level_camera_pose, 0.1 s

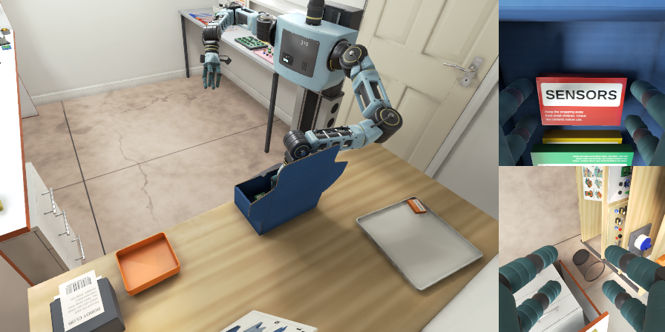R -139 561 1176, 2 82 -57, 39 -53 -75, 40, tips 19 -28 131, 19 28 131, -19 27 131, -19 -28 131. L 165 702 651, 0 100 0, 53 0 -85, 84, tips 18 50 131, 19 -50 131, -19 -50 131, -19 50 131. Base. Camera 1513, 4 66 75, 100 -5 0
R465640544502582443539447425040t500500500i500500500m500500500r500500500 L541676413500600500553500415084t500500500i500500500m500500500r500500500 B500500500

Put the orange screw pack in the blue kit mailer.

L541667413500600500553500415081t500496500i500503500m500503500r500497500
